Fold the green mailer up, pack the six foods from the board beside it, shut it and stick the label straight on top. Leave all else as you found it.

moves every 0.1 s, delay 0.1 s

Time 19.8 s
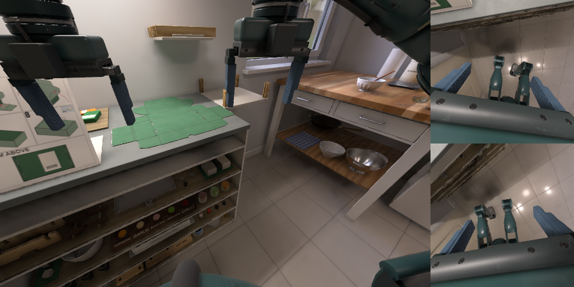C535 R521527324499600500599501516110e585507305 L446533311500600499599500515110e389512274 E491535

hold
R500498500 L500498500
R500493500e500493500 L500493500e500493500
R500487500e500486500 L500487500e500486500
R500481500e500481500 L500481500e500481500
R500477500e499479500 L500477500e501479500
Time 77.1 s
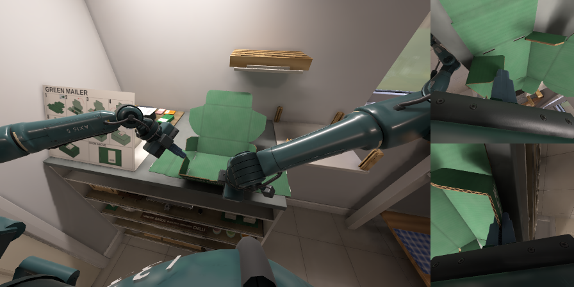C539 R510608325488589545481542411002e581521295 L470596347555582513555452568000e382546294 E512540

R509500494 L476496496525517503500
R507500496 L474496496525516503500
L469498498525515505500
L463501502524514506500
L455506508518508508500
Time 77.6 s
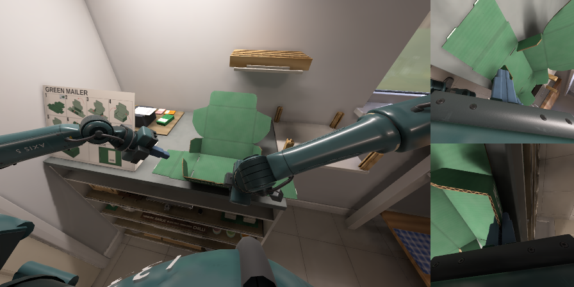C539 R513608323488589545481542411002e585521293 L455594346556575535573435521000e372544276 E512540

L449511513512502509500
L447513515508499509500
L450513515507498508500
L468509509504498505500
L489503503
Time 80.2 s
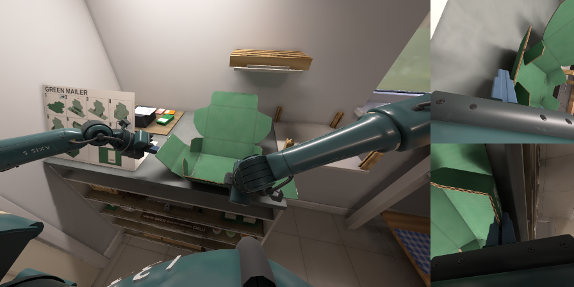C539 R513607323488589545480542412002e584521293 L450599356555574540582443494000e373545277 E512540

L523486503490512501500
L524487501490513502500
R500500500 L524488500490513502500
L522490498489512502500
L521493496488510502500
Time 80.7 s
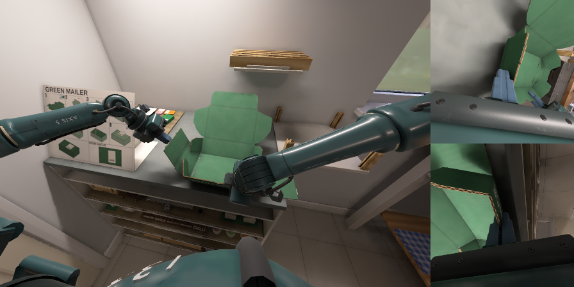C539 R514608323488589545480542412002e584521293 L462591358559580513581443485000e382545293 E512540

L520495495488508502500
L521495495490507502500
R500500502495499500500 L527495494494505501500
R501500503490499501500 L531496493497502500500
R502499504486499502500 L527497494499500500500
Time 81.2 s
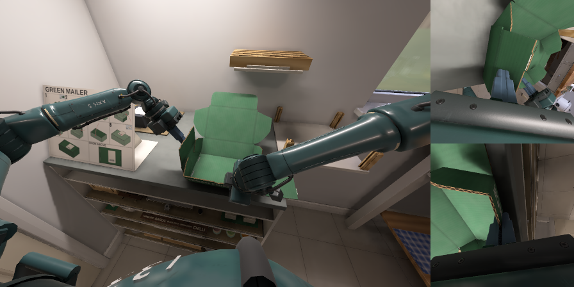C539 R514608323488590542480540410002e585521293 L474587355556582489580443483000e393545305 E512540

R501499504484500502500e504498498 L517499497
R500499504485500503500 L500500500
R500500504487500502500 L486501503
R500500503488500502500 L479501504
R500500503489500501500 L478503505501499500500
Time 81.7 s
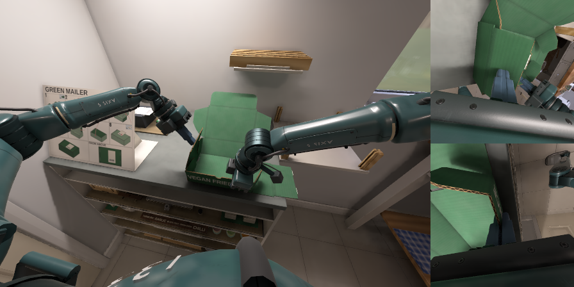C539 R514607326482597517479514403002e587522292 L479587354556582489580443484000e395545307 E512540

R500500502495500500500 L476505506505496499500e483497485
R500500500501500499500 L475507506510492498500
R500500498504500498500 L473507507513490497500
R500500498505500498500 L473507507514489497500
R500501498509500497500 L476509506512488498500
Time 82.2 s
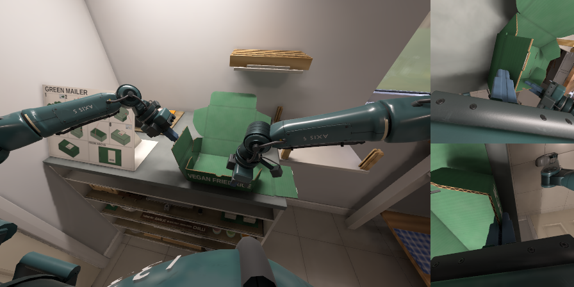C539 R514606326481598511479507403002e588524292 L466589358559581505580443484000e385544297 E512540

R500501497511500497500 L480510505509489499500
R500501497507499498500 L488507503505493499500
R500500499502499499500 L496502501
hold
hold
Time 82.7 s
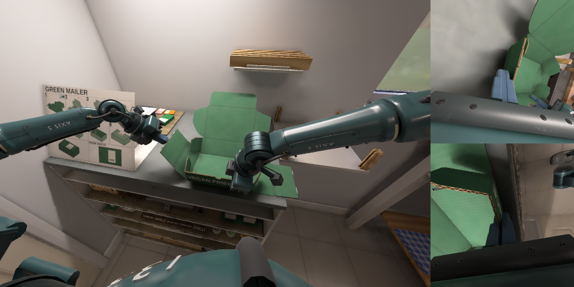C539 R514607325484596524479521404002e587520292 L458593360558577525581442489000e378545287 E512540

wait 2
R500500500500500499540
R500501500500500499540
R500501500500500500540
R500500500499500500540
R500500500499500500540
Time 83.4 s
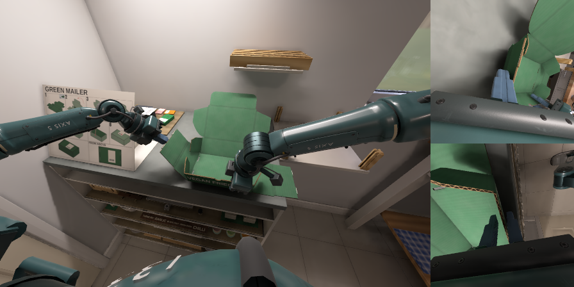C539 R514607325484596524480521404022e586520292 L458593360558577524581442489000e378545288 E512540

R500500500500500500540
R500500500500500500540
R500500500500500500540
R500500500500500500540
R500500499500500500540
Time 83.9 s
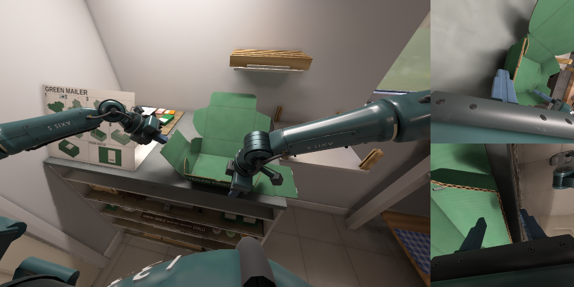C539 R514607325484596524479520404067e586520292 L458593360558577524581442489000e378545288 E512540

R500500500500500500534
hold
R500500500
hold
hold
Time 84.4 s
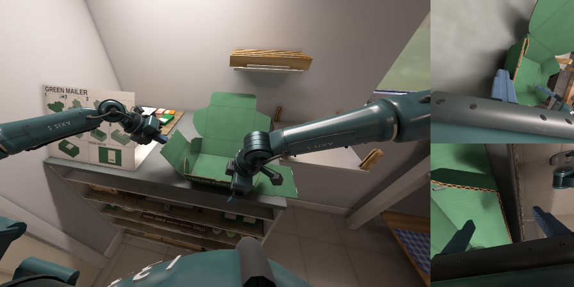C539 R514607325484596524479520404110e586520292 L458593360558577524581442489000e378545288 E512540

hold
R500495499
R499486498e499489497
R499474497500500501500
R500461496501500503500
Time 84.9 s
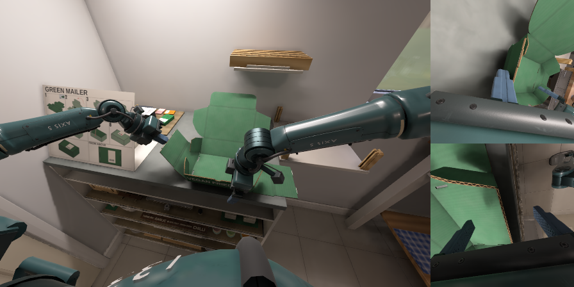C539 R514603324484596524480520404110e587518291 L458593360558577524581442489000e378545287 E512540

R504461505500501511500
R510473520500503522500
R515486533500504530500
R518491538501505533500
R518493537502505533500
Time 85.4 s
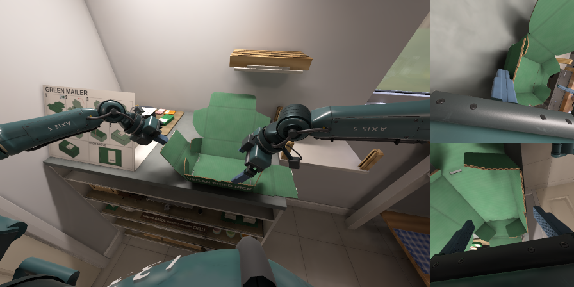C539 R518588333453584526470512405110e603522282 L458593360558577524581442489000e378545287 E512540

R517494535502504532500
R516496532503503532500
R515499528504503533500
R513501524505503533500
R512502522506502532500
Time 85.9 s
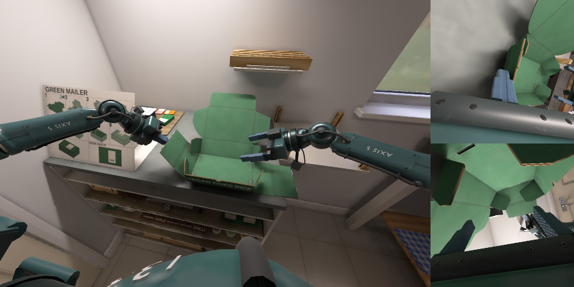C539 R527586351416542533461495408110e616553272 L458593360558577524581442489000e378545288 E512540

R509502516506502525500
R504502507504501513500
hold
R498499499
hold
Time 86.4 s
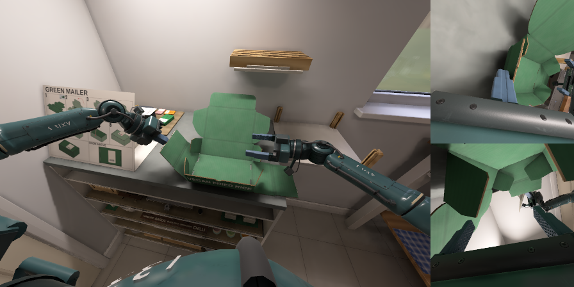C539 R531587356408514537461490408110e612574267 L458593360558577525581442489000e378545288 E512540

hold
hold
R499500500
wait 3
R499508500501500504500
R499516500502500507500
R498518498502500505500
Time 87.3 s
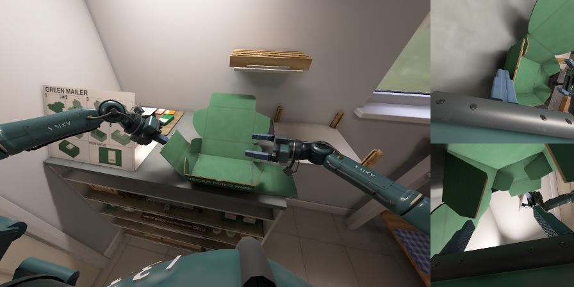C539 R531588356408512537462490408110e611575267 L458593360558577524581442489000e378545288 E512540

R497513497
R497507494
R497504491
R497504490
R496505489499500500500
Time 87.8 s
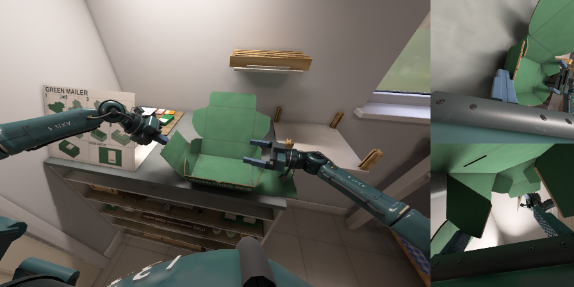C539 R529593354408507538462491408110e610581265 L458593360558577525581442489000e378545288 E512540

R496506489
R496506489
R496506489498499500500
R496506489499499500500
R496508491502499499500
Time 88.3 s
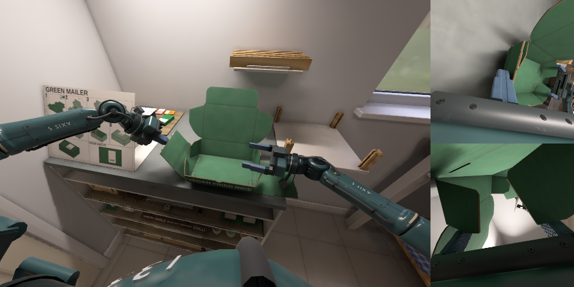C539 R528593349408507538462492408110e612581261 L458593360558577525581442489000e378545288 E512540

R496508494504499498500
R497507497502500499500
R498505499500500500500
hold
hold
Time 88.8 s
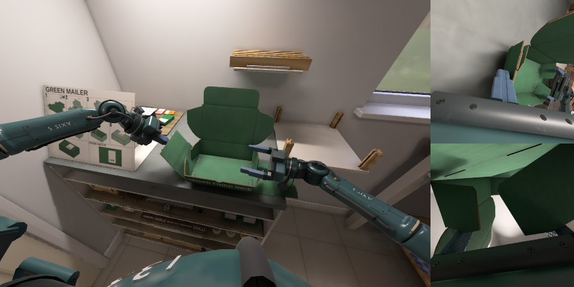C539 R526594346408507539461500408110e612583259 L458593360558577525581442489000e378545288 E512540

hold
R502506498500498499460 L507497494496505501540
R503507497502497499460 L514494488491509502540
R502507498502498499460 L515495490490509502540
R500505499500499500460 L513497494491508501540
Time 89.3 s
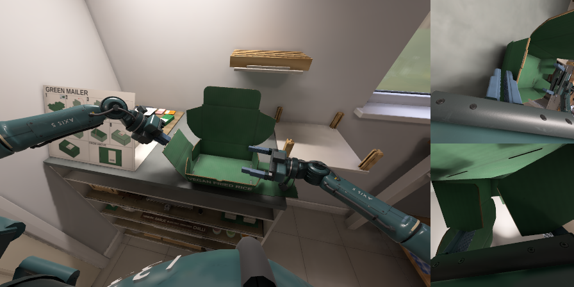C539 R527595346407507537463502407097e612583259 L461592357559579516581443487013e380545290 E512540

R499504500500500500460 L511498496492507501538
R499503500500500500466 L511499497492506502500
R499503500 L511499498492506502500
R498503500 L510500498492506501500
R498503501 L508501498495503501500
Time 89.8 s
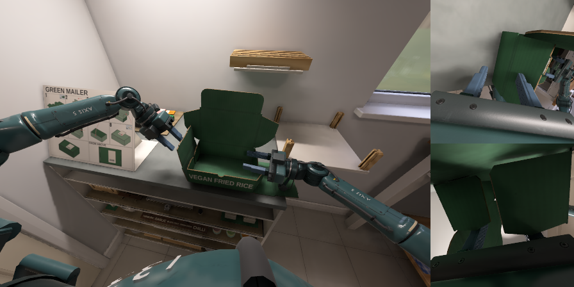C539 R527596345407507536464502407053e611584259 L467590355557582495581443485058e387545299 E512540

R497503501 L507501498498501500500
R497503501 L507500499
R497504500 L507500499500500500500
L505500500
R498504500 L504500500
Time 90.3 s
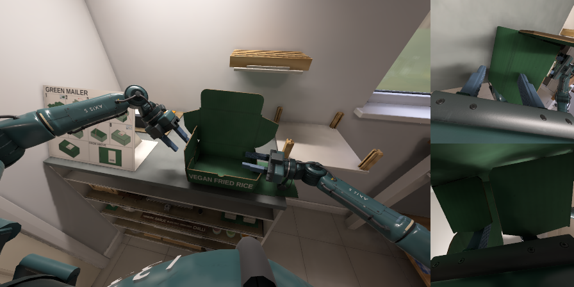C539 R526597346407507536464503407045e611584259 L471591354556582490581443486060e390546302 E512540

Re500498502 L502500500
R498504500
hold
hold
L504499503500501499500
